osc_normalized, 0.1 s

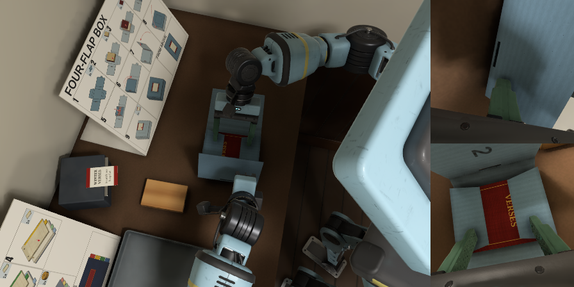R 524 -27 44, -24 47 -85, 89 46 0, 80. L 435 63 63, 29 -59 -75, 34 -67 66, 0. Base. Camera 361 326 943, 20 -32 -93, -82 -58 3

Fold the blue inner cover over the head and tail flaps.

[0.000, 0.000, 0.000, 0.000, 0.000, 0.000, -0.46, 0.026, -0.048, 0.010, -0.039, -0.017, 0.001, 1.00, 0.000, 0.000, 0.000]
